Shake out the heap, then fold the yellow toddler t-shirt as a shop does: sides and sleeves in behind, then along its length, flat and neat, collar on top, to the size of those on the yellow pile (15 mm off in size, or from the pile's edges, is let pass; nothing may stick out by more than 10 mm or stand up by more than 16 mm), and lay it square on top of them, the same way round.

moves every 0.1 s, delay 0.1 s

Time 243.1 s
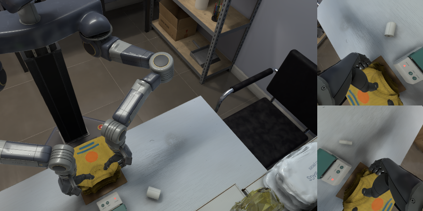C553 R447737336549582530430557457062t514508624i521585625m504585625r487586622l472588609e366662331 L473738354451582470430442458062t515492624i521415625m504415625r487414621l473412609e517663423

hold
hold
R498500501 L501499502
R498500500500500499500 L503499503
R497499499 L504499503
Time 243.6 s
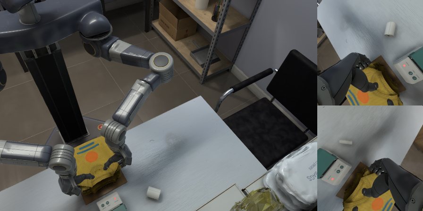C553 R447738336549582530430557457062t514508624i521585625m504585625r487586622l472588609e366662331 L474738355451582470430442458062t515492624i521415625m504415625r487414621l473412609e517663423

R496499499 L504499503
R496499499 L504499504
R496499499 L505499504500499500500
R496499499 L505500504
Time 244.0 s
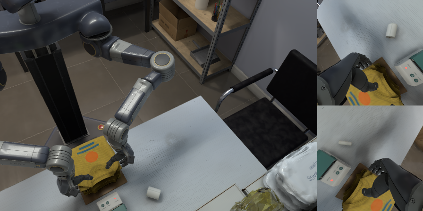C553 R446737335549582530430558457062t514508624i521585625m504585625r487586622l472588609e365662331 L476738356451582470430442458062t515492624i521415625m504415625r487414621l473412609e518663425

R496500499 L504500504
R497500499 L503499504
R498500500 L503499503
R498499500
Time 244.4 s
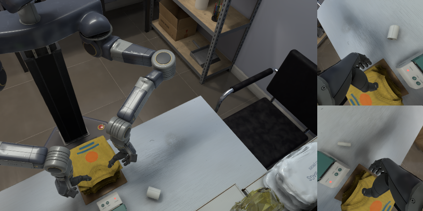C553 R445738335549582530430558457062t514508624i521585625m504585625r487586622l472588609e363662331 L478738357451582470430442457062t515492624i521415625m504415625r487414621l473412609e519663427

hold
hold
hold
R499498501500498500500 L499499500
R499497501500496500500t501501500 L499498500
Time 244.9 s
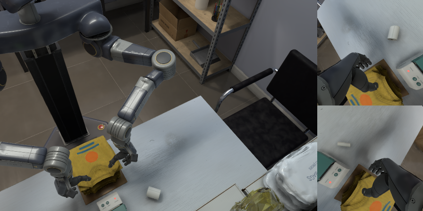C553 R444737334549582530430558457062t514508624i521585625m504585625r487586622l472588609e363662331 L478738357451582470430442457062t515492624i521415625m504415625r487414621l473412609e519663428

R498496500500494499500 L498497500
R498495500500493499500t500502500i500499500r500499500l500499500
R497495500500492500500t500501500m500499500 L498498501
R497495500500492500500t500501500m501500500e499494501 L498497500
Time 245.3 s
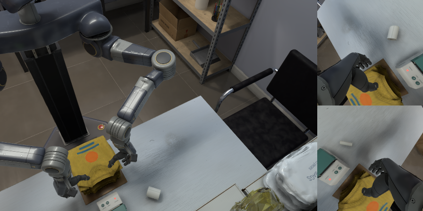C553 R444736334547581534435558452061t515509624i521585625m504585625r487586622l472588609e362662331 L477737357451582470430442457062t515492624i521415625m504415625r487414621l473412609e519663427

R498494500500491500500m500499500e499495501 Le498495496
R498494500500490500500t500501500r500499500l500499500e498499500 L498498500
R498495500500490499500t500505500i500497500m500499500e498499500 L498497500
R498497501500489499500t500501500i500498500m500498500r500499500l500499500 L497499500500501500500
